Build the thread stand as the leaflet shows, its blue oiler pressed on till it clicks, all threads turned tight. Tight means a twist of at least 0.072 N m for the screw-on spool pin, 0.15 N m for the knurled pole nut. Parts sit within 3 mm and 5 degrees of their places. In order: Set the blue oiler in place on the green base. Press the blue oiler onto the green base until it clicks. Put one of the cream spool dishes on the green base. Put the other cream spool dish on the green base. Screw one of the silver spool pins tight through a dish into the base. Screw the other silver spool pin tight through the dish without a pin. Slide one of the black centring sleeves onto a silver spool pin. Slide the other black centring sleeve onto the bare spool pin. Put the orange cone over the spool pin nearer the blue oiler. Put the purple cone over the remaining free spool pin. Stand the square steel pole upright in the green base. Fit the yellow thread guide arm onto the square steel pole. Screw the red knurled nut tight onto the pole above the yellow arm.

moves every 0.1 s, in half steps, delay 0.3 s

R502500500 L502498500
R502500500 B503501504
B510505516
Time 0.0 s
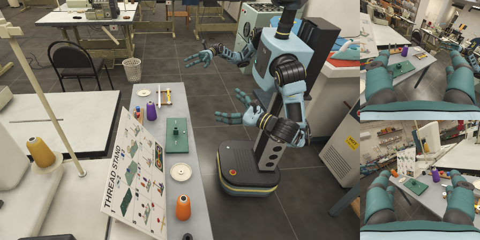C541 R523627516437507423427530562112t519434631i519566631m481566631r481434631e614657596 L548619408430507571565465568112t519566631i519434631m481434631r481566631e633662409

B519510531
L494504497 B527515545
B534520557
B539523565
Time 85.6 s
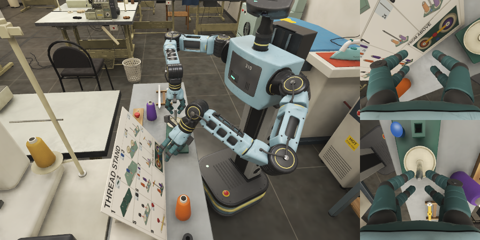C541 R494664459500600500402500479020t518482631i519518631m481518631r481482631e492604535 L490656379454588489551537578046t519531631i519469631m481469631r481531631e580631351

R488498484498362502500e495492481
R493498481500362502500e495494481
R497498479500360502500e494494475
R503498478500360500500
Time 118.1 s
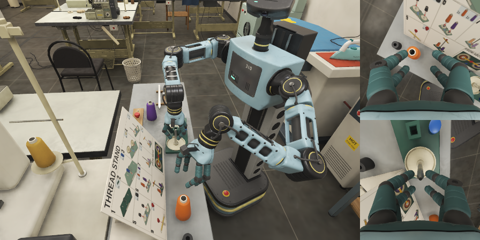C541 R496664412500600500600500507020t519482631i519518631m481518631r481482631e493606489 L507641343460588475446500584046t519531631i519469631m481469631r481531631e595628344

R513500520500362500500e496496514
R511500520500370500500t500505500i500495500r500504500e496496512
R508500515498408500500t500505500i500495500m500495500r500504500e497500510
R505500511498452500500t500501500i500495500m500495500r500504500
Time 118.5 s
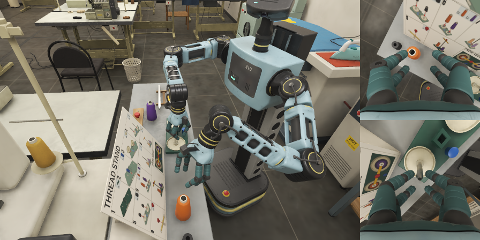C541 R500663414500600500561500579016t519484631i519516631m481516631r481484631e493606491 L507641343460588475446500584046t519531631i519469631m481469631r481531631e596627344

Ri500499500r500504500
Rt500499499i500500499m500495500r500504500
Rm500495500r500504500
Rm500495500r500504500
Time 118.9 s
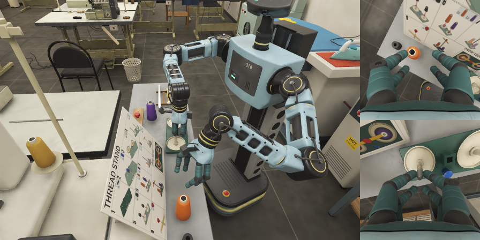C541 R501663416500600500515500599010t519486632i519513632m481510631r481488631e492606493 L507641343460588475446500584046t519531631i519469631m481469631r481531631e596626344

Rr500504500
Rt500502499i500497499m500497499r500503499
Rt500507498i500489496m500490495r500510495
R500498500500508500500t500512495i500483492m500483490r500516491
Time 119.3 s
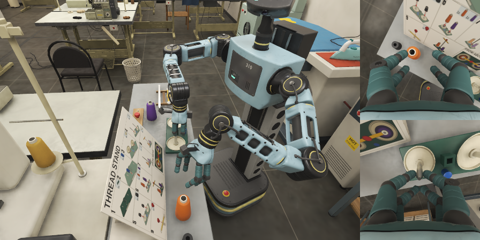C541 R501664416500600500515500599012t519485631i519513631m481506631r481492631e492606493 L507641343460588475446500584046t519531631i519469631m481469631r481531631e596626344

R499498494500546500500t500512495i500482491m500482489r500518490
R496498487500592500500t500512495i500482492m500482490
R490498484500624500500
R486498486502634500500e507498483
R483498490502636500500i500482491
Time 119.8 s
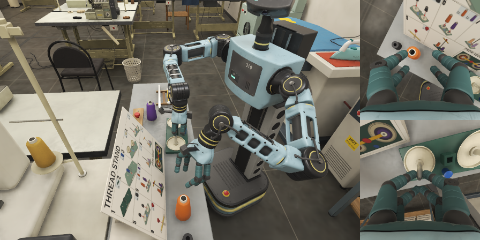C541 R500664415501600500529500596008t519488630i519511630m481504630r481494630e493606491 L507641343460588475446500584046t519531631i519469631m481469631r481531631e596626344

R481498493500638502500
R478498497500638502500
R478498501500638502500
R479498507500638500500e500504502
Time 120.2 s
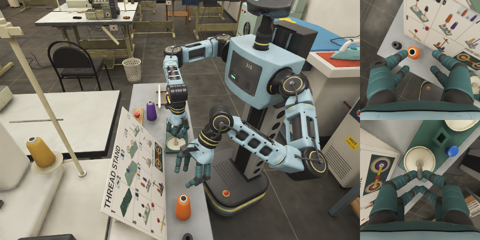C541 R498664412500600500594500535008t519488630i519512630m481504630r481494630e493606489 L507641343460588475446500584046t519531631i519469631m481469631r481531631e596626344

R480498511500638500500e497498504
R482498516500638500500
R483498518502638500500
R487498522502638500500
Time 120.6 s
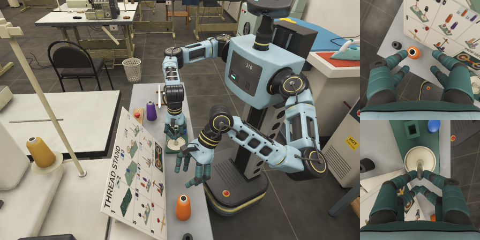C541 R494664412500600500593500463008t519488630i519512630m481504630r481494630e493607489 L507641343460588475446500584046t519531631i519469631m481469631r481531631e596626344

R493498523500638500500
R496498526500638500500e493502519
R500498526500638500500
R506498525500638500500
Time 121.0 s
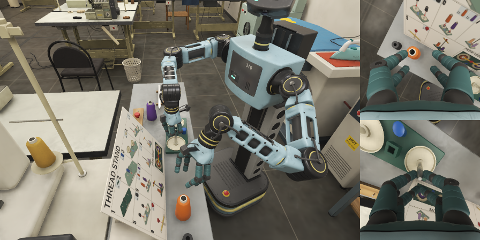C541 R492664415500600500534501406008t519488630i519512630m481504630r481494630e492609492 L507641343460588475446500584046t519531631i519469631m481469631r481531631e596627344

R511498524500640500500
R513498520500640500500
R518498519500638498500e499508510
R520498513500638498500e499504504
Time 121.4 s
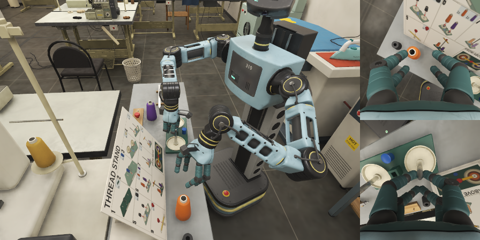C541 R492664419500600500444500417008t519488630i519512630m481504630r481494630e491610496 L507641343460588475446500584046t519531631i519469631m481469631r481531631e596627344

R521500509500638500500
R521500505500638500500
R522498501500638500500
R521498495500638498500
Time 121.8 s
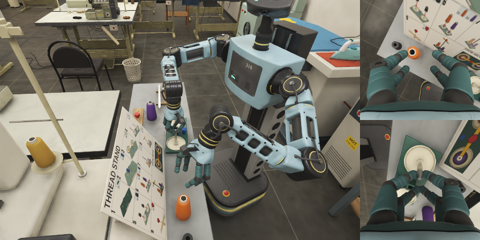C541 R495664421500600500403500477008t519488630i519511630m481504630r481494630e491611498 L507641343460588475446500584046t519531631i519469631m481469631r481531631e596626344

R519498493500632500500e506510487
R513498494500592500500e503502490
R506498499500548500500
hold
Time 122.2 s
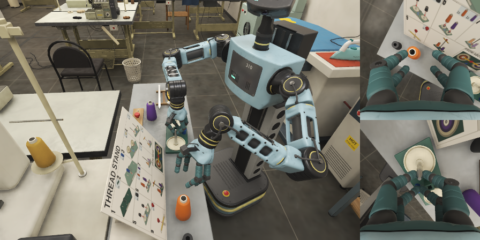C541 R499664420500600500423500564008t519488630i519511630m481504630r481494630e492614496 L507641343460588475446500584046t519531631i519469631m481469631r481531631e596626344

hold
hold
Rt500508497i500486494m500487493r500513493
Rt500503499i500495498m500495498r500505498
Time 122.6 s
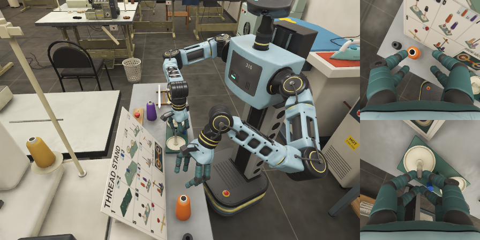C541 R500664419500600500439500579008t519487630i519511630m481505630r481493630e492613496 L507641343460588475446500584046t519531631i519469631m481469631r481531631e596626344

Rt500499500i500501500m500501500r500499500
Rt500497500i500503500m500503500r500497500
Rt500496500i500505500m500505500r500495500
Rt500494500i500507500m500511500r500491500
Ri500504500
Rt500499500m500508500
R502500502500492500500t500502500r500497500
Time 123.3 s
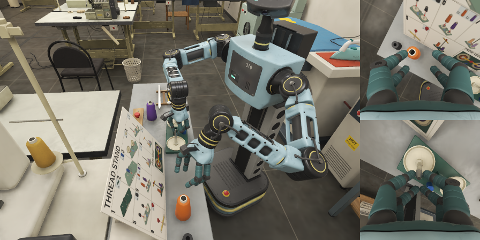C541 R500664420500600500438500579015t519483631i519515630m481508631r481490631e492613496 L507641343460588475446500584046t519531631i519469631m481469631r481531631e596626344

R497500508500454500500i500500501
R490500511500410500500
R484498512498378500500
R480498511498366500500
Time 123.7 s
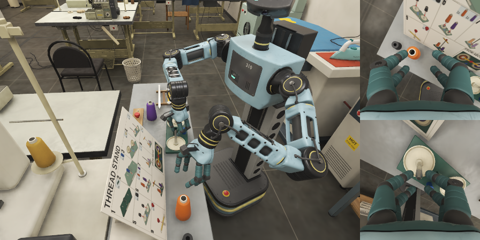C541 R499664420500600500432500574020t519482631i519518630m481517631r481483631e492613496 L507641343460588475446500584046t519531631i519469631m481469631r481531631e596626344

R479498507498362500500e497488508
R480500501500360500500e498484500
R480500497500360500500e499482492
R481498493500362500500
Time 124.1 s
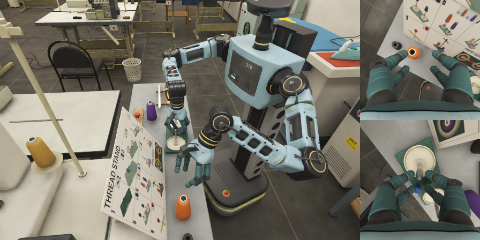C541 R496664421500600500400500506020t519482631i519518631m481518631r481482631e491612498 L507641343460588475446500584046t519531631i519469631m481469631r481531631e596626344

R484498488498362500500
R488498484498362500500
R492498483498362502500
R495498481498362502500e505490479
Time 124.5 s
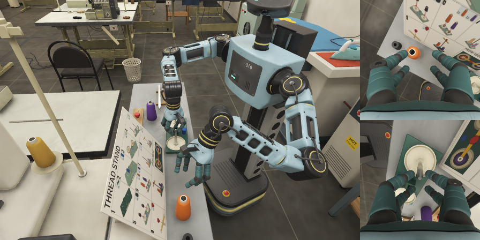C541 R493664420500600501422501437020t519482631i519518631m481518631r481482631e491610496 L507641343460588475446500584046t519531631i519469631m481469631r481531631e596626344

R499498482500360500500e507490477
R505500482500360500500e507492479
R509500483500362500500e507492479
R512500484498362500500e507496483
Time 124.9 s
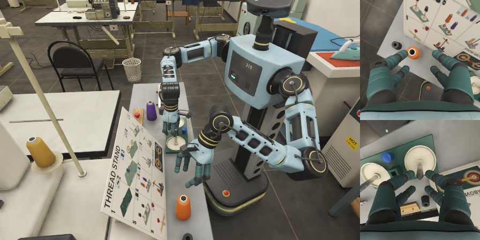C541 R491664417500600500495500400020t519482631i519518631m481518631r481482631e492608493 L507641343460588475446500584046t519531631i519469631m481469631r481531631e596626344

R516498486498362500500e505492482
R520498491498362500500
R521498495498362502500
R522496499498362502500
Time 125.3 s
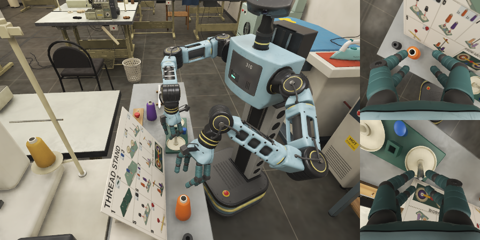C541 R493664413500600500572500430020t519482631i519518631m481518631r481482631e493607490 L507641343460588475446500584046t519531631i519469631m481469631r481531631e596626344

R524498503500362500500
R523500507500362500500e500492502
R520500513500362500500
R518498517498362500500t500504500i500494499m500496500r500504500
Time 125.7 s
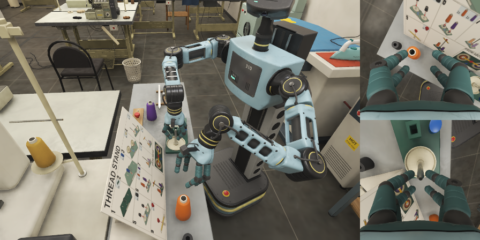C541 R496664412500600500600500507020t519482631i519518631m481518631r481482631e493607489 L507641343460588475446500584046t519531631i519469631m481469631r481531631e596627344

R515500520500362500500i500494499
R511498522500370500500t500504500i500495500m500496500r500504500
R508500515500408500500t500504500i500496500m500496500r500504500
R503498508500452500500t500499500i500496500m500496500r500504500
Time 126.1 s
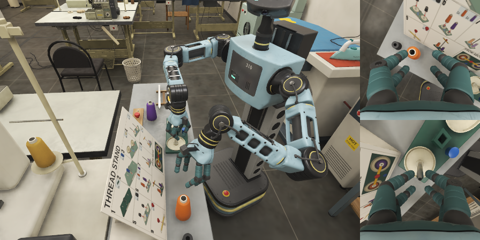C541 R500664414500600500561500579016t519484631i519516631m481516631r481484631e493606491 L507641343460588475446500584046t519531631i519469631m481469631r481531631e596626344

Ri500501500m500496500r500504500
Rm500496500r500504500
Rm500496500r500504500
Rm500496500r500504500
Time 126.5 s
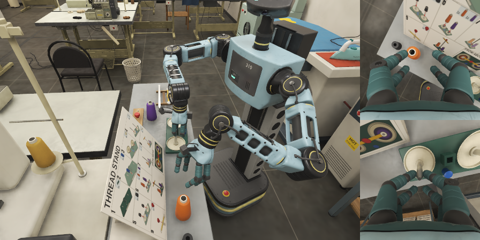C541 R501664416500600500515500599011t519486631i519513631m481512631r481488631e492606492 L507641343460588475446500584046t519531631i519469631m481469631r481531631e596626344

Ri500499500m500496500r500504500
Rt500502500i500496499m500498499r500502499
Rt500507498i500489496m500491496r500509496
R500500502498508500500t500511495i500482492m500484491r500516491
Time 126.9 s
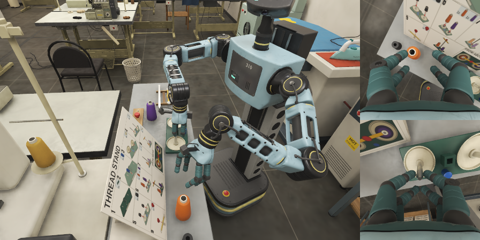C541 R501664416500600500515500599013t519485631i519514631m481507631r481493631e492606492 L507641343460588475446500584046t519531631i519469631m481469631r481531631e596626344

R499500496500546500500t500512495i500480491m500482491r500518491e503498492
R495500489500592500500m500483491r500517491
R492498485500624500500
R488498486500634500500e506504485
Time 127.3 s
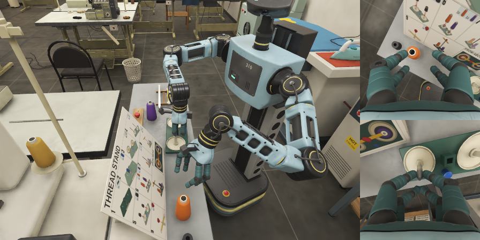C541 R500664416500600500523500597008t519488630i519511631m481506630r481495630e492606492 L507641343460588475446500584046t519531631i519469631m481469631r481531631e596626344

R484498488500636500500e504498484
R481500491500638500500
R478498497500638502500
R478498501500638500500
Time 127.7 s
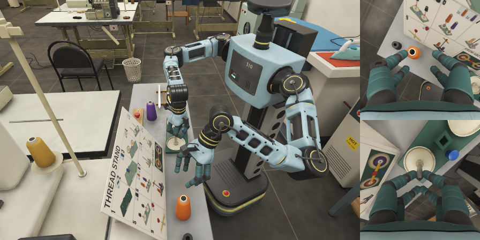C541 R499664413500600500584500554008t519488630i519511631m481506630r481495630e493607489 L507641343460588475446500584046t519531631i519469631m481469631r481531631e596626344

R479500505500638500500
R478500511500638500500e499504506
R482500516502638500500e497498508
R483500518502638500500
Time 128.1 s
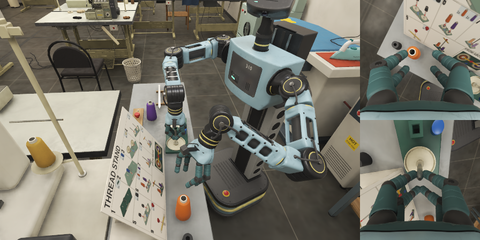C541 R494664412500600500593500463008t519488630i519512631m481506630r481495630e493608489 L507641343460588475446500584046t519531631i519469631m481469631r481531631e596627344

R487500522502638500500
R491498523500638500500
R496500526500638500500
R500500526500640500500e495506523
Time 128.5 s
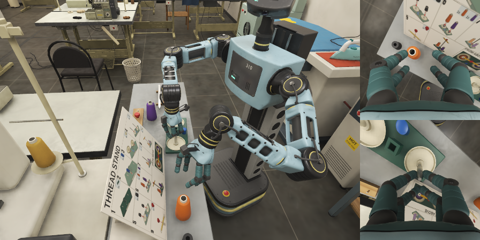C541 R492664414500600500544500410008t519488630i519512631m481506630r481495630e493608491 L507641343460588475446500584046t519531631i519469631m481469631r481531631e596627344

R505500525502638500500e495502518
R509500523502638500500
R515500522502638500500
R518500519500638500500
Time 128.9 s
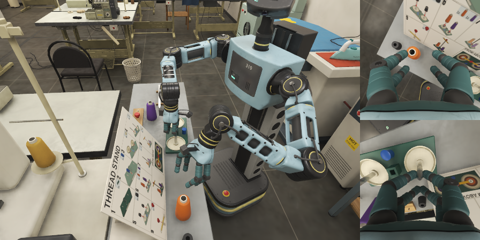C541 R492664418500600500462500407008t519488630i519511631m481506630r481495630e492609495 L507641343460588475446500584046t519531631i519469631m481469631r481531631e596626344

R520500515500638500500
R523500509500638500500e501510504
R523500505500640500500e502508498
R522500501500640498500e503508494
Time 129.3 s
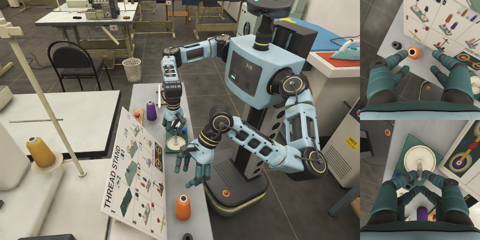C541 R494664421500600500406500466008t519488630i519511631m481506630r481495630e491611498 L507641343460588475446500584046t519531631i519469631m481469631r481531631e596627344

R521500497500638498500e504510488
R519500493500630498500
R513500494500592500500
R508500499500548500500
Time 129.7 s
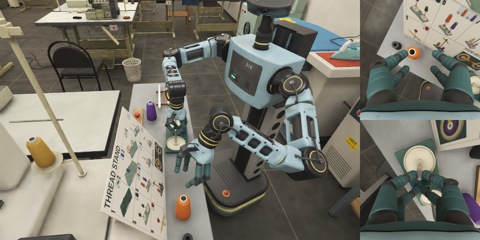C541 R498664421500600500412500548008t519487630i519511631m481506630r481495630e492613497 L507641343460588475446500584046t519531631i519469631m481469631r481531631e596626344

hold
hold
hold
Rt500508497i500486494m500487494r500513494
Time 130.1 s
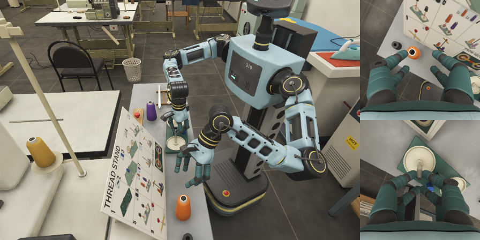C541 R500664419500600500439500579008t519487630i519511631m481506630r481495630e492614496 L506641343460588475446500584046t519531631i519469631m481469631r481531631e596626344

Rt500503499i500495498m500496498r500504498
Rt500499500i500501500m500501500r500499500
Rt500497500i500503500m500503500r500497500
Rt500495500i500505500m500505500r500495500
R500498502t500494500i500506500m500509500r500490500
Rt500496500m500509500
Rt500500501i500502500
R499498504500492500500r500496500
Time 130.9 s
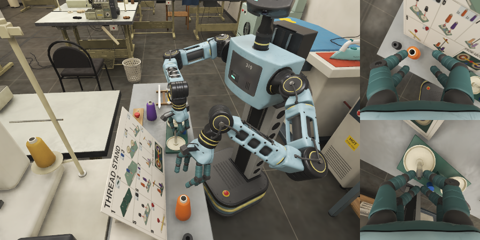C541 R500664420500600500439500579016t519483630i519515631m481509630r481491630e492614496 L507641343460588475446500584046t519531631i519469631m481469631r481531631e596626344

R495500507500454500500
R490500513500408500500m500501501
R484500512500378500500e497490510
R480498509500366500500e497486508
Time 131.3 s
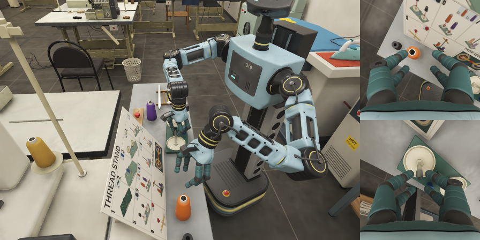C541 R500664420500600500436500577020t519482631i519518631m481517630r481483631e492614496 L507641343460588475446500584046t519531631i519469631m481469631r481531631e596626344

R479498505498362500500e497486506
R480500501498360500500e498488502
R480500497498362500500e499488496
R481498493500362502500e501490492
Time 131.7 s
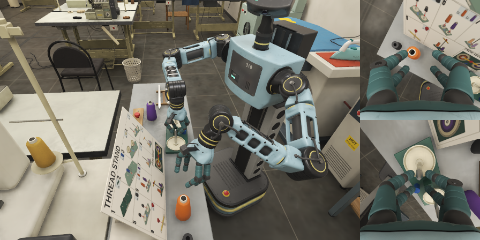C541 R497664421500600501401500516020t519482631i519518631m481518631r481482631e491612498 L507641343460588475446500584046t519531631i519469631m481469631r481531631e596626344

R485498490500362502500e502488486
R488498486500362500500
R492500483500362500500
R495500481498360500500
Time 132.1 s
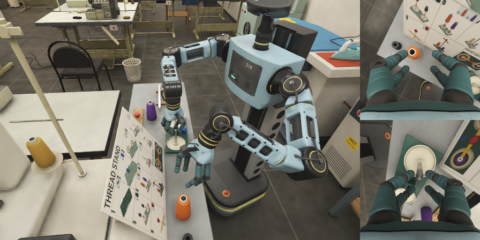C541 R493664420500600500429500429020t519482631i519518631m481518631r481482631e491610496 L506641343460588475446500584046t519531631i519469631m481469631r481531631e596626344

R499498480498360500500
R503498480498362500500e507492479
R509498483500362500500e507490479
R512498484500362502500e507492483
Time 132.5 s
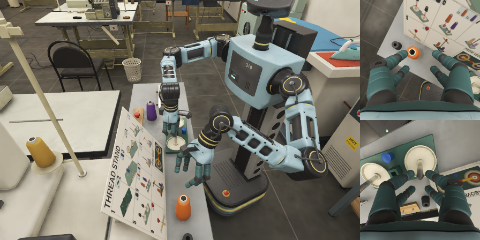C541 R491664417500600500496500400020t519482631i519518631m481518631r481482631e492609493 L507641343460588475446500584046t519531631i519469631m481469631r481531631e596626344

R518498488498362502500e504494484
R520498491498362500500e504494486
R521500495500362500500
R522500499500362500500
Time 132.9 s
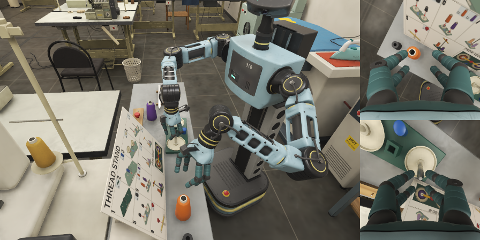C541 R493664413500600500578500438020t519482631i519518631m481518631r481482631e493607490 L507641343460588475446500584046t519531631i519469631m481469631r481531631e596626344

R524498503500362500500
R523498507498362500500e497494504
R520498513498362500500
R518500517498360500500t500506500i500495500m500494500r500504501
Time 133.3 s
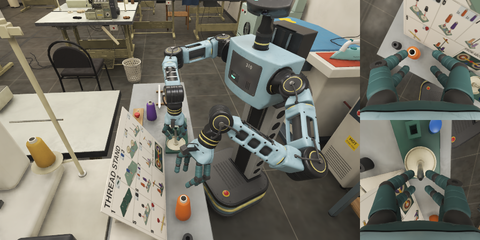C541 R496664412500600500600500507020t519482631i519518631m481518631r481482631e494607489 L507641343460588475446500584046t519531631i519469631m481469631r481531631e596626344

R513500520500362500500
R511500522500370500500t500506499i500495500m500494499r500504500
R508498515500408500500t500506500i500495500m500494500r500505500e496492512
Rt500501500i500495500m500494500r500506500e499496504
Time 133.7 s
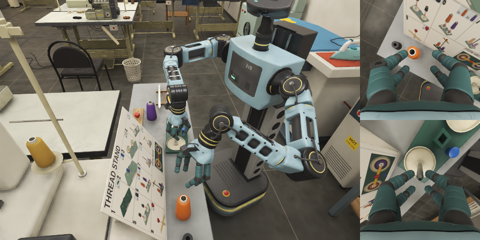C541 R500664414500600500561500579016t519485631i519516631m481516632r481483631e493606491 L507641343460588475446500584046t519531631i519469631m481469631r481531631e596627344

Ri500499500
Ri500500499m500494500r500505500
Rr500506500
Rt500505498i500494498m500496498r500504498
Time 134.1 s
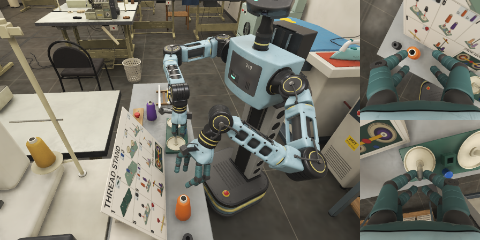C541 R500664416500600500515500599010t519487632i519513632m481509631r481489631e492606492 L506641343460588475446500584046t519531631i519469631m481469631r481531631e596626344

Rt500510496i500486495m500490495r500510495
Rt500514494i500480491m500483490r500516490
Rt499514494i500479490m500482490r500518490
R502498502500506500500
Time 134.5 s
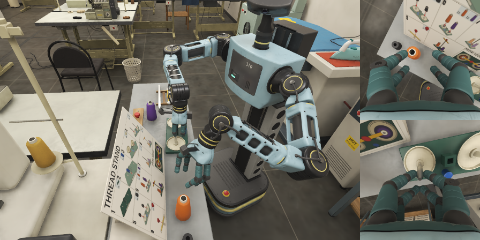C541 R501664416500600500515500599008t519488631i519512631m481505631r481494630e492606492 L507641343460588475446500584046t519531631i519469631m481469631r481531631e596626344

R499498496500546500500
R495498489500590500500t500514494
R492498487500622500500e504498484
R488498486500634502500
R484498488500638502500
